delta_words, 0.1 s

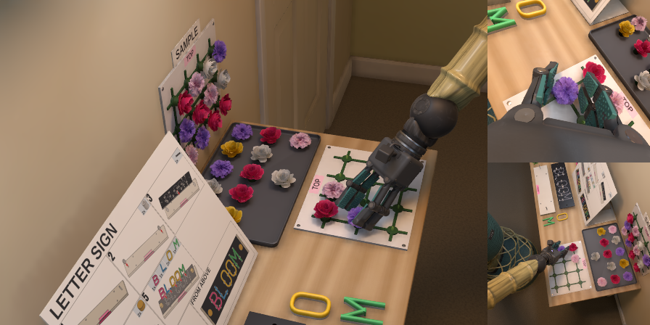R 170 917 998, -62 72 -31, -45 0 89, 48. Base. Camera 963, -3 62 78, 100 5 0

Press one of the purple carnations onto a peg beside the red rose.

R right 1 tipaway 0 open 18 B500500500
